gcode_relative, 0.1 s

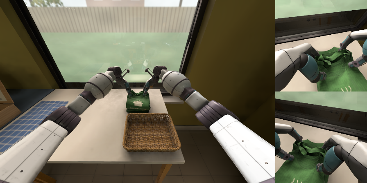R 915 -62 79, -45 41 -79, 87 2 -49, 41, tips 21 27 153, 30 89 154, 6 89 154. L 909 66 77, -44 -43 -79, -87 -3 49, 41, tips 21 -27 153, 30 -89 154, 6 -89 154. Base. Head 0 35. Camera 232 0 582, 82 0 -57, 0 -100 0

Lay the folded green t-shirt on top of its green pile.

T1 G91 G1 X2.1 Y-0.3 Z-0.1 A0.0 B-1.3 C0.2 S40.9
T2 G91 G1 X1.4 Y0.5 Z-0.2 A0.4 B-1.0 C0.0 S42.8
